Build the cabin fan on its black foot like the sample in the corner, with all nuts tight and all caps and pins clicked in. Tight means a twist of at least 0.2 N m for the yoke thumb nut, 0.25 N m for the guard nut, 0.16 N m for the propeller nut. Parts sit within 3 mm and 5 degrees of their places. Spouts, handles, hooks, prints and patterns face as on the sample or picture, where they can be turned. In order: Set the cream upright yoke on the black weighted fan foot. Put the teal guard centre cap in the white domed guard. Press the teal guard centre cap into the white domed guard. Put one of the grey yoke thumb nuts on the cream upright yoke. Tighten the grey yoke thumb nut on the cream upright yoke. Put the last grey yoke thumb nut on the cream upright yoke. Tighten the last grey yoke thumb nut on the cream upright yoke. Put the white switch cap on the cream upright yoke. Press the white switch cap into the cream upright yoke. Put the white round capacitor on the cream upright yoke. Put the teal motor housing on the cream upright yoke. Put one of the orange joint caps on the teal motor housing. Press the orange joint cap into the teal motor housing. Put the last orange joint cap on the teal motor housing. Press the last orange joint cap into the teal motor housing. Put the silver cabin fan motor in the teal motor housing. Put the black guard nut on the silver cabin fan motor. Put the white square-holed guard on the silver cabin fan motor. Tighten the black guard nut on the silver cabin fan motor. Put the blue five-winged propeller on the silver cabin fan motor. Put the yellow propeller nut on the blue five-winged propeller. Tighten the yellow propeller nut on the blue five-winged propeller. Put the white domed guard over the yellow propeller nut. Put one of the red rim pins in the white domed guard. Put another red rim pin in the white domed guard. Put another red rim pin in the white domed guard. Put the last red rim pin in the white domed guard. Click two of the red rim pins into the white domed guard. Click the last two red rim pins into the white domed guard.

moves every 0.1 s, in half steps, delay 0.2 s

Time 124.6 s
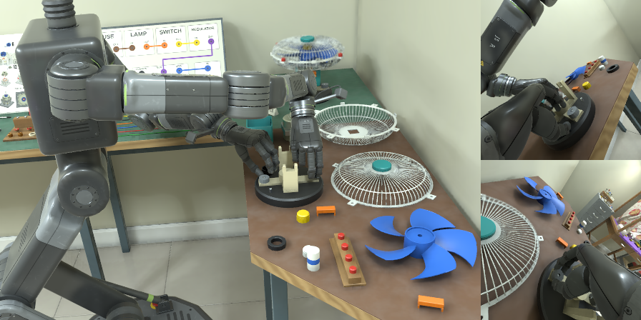C528 R536660529501600500483500401016t516530624i524561625m506562625r490543556l478542551e496591495 L506659533545582466434557550030t515476624i524431625m506431626r490460566l479461560e417648619

R496500503502572501500 Lt504518501
R496500503500532500500
hold
hold
R498498499500500500500
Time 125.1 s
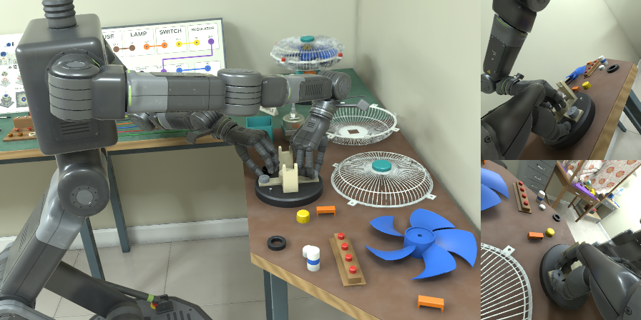C528 R536660529500600499430499428016t516530624i524561625m506561625r490543556l478542551e493594505 L506659533545582466435557550030t515476624i524431625m506431626r490460566l479461560e417648619

Rt500518495i497488496 Lt504517501
hold
Lt504517501
R497498501
Rt500510497i499494498m500496498
R496500503503498499500t500501500i501500500m500501500
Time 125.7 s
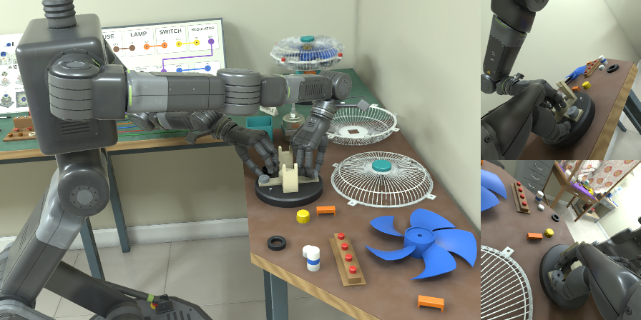C528 R536660529500600498430499429016t516529624i523560625m506561625r490543556l478542551e492594505 L506660533545582466434557550029t515475624i524431625m506431626r490460566l479461560e417648619

R498500504503476499500t500499500i500501500 L494514499
R499500502503436499500t500499500i499502500m500502500
R499500502503408499500t499498500i499502500m500502500
R500500500503398499500t500497500m500503500
R501498498502396501500t500497500i500502499m500503500
